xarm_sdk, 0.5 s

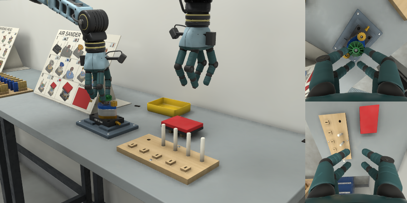R 445 -339 1068, -1 0 -100, 100 -6 -1, 26, tips 18 -21 131, 19 21 131, -19 21 131, -19 -21 131. L 362 -35 986, 2 -2 -100, -79 -61 0, 34, tips 19 25 131, 19 -25 131, -19 -10 127, -19 10 127. Base. Camera -198 -835 1258, 67 68 -29, 71 -70 -1
right.set_servo_cartesian([444.8, -339.0, 1067.6, -179.5, 0.1, 86.4])
right.set_gripper_position(199)
right.move_thumb(18.2, -21.4, 131.5)
right.move_index(18.6, 21.0, 131.1)
right.move_middle(-18.6, 20.8, 130.7)
right.move_ring(-18.6, -20.8, 131.1)
left.set_servo_cartesian([362.1, -35.1, 985.6, -179.7, -1.6, -52.2])
left.set_gripper_position(255)
left.move_thumb(18.6, 24.6, 130.9)
left.move_index(18.6, -25.1, 131.1)
left.move_middle(-18.6, -10.5, 127.0)
left.move_ring(-18.6, 9.9, 127.4)
base.move(0.0, 0.0, 0.0)

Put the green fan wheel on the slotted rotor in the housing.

right.set_servo_cartesian([444.6, -338.9, 1067.7, -179.4, 0.1, 86.4])
right.set_gripper_position(200)
right.move_index(18.6, 20.9, 131.2)
right.move_middle(-18.6, 20.6, 130.5)
right.move_ring(-18.6, -20.5, 130.9)
left.set_servo_cartesian([362.5, -35.4, 978.8, -179.7, -1.6, -52.4])
left.set_gripper_position(141)
left.move_thumb(18.7, 14.5, 128.5)
left.move_index(16.6, -8.1, 126.0)
left.move_middle(-18.6, -9.9, 126.6)
left.move_ring(-18.6, 9.5, 127.2)
base.move(0.2, -0.2, 0.0)
